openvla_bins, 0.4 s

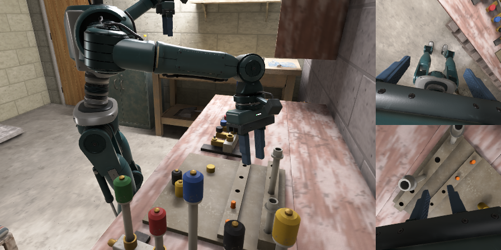R 157 76 599, 13 96 24, -83 23 -51, 36. L -89 -407 1097, 0 92 40, 25 39 -89, 110. Base. Camera 458, 0 -92 -40

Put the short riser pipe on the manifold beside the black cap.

133 152 61 124 127 126 83 128 128 128 128 128 128 255 128 128 128
